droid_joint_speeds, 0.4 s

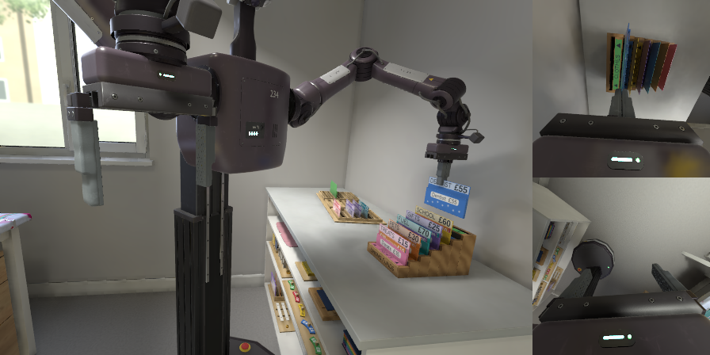R joints 18 135 -9 130 -68 40 127, 318 -383 1134, 0 0 -100, 0 -100 0, 110. L joints -33 134 7 86 -57 38 72, 489 484 1050, 0 0 -100, -67 -75 0, 0. Torso joints 762. Base. Camera 582 -519 1198, -63 76 -19, 76 64 4

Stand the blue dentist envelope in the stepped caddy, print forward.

[0.00, 0.00, 0.00, 0.00, 0.00, 0.00, 0.00, 0.00, -0.03, -0.02, 0.00, 0.01, 0.03, -0.04, 0.01, 1.00, 0.000, 0.000, 0.000, 0.000]
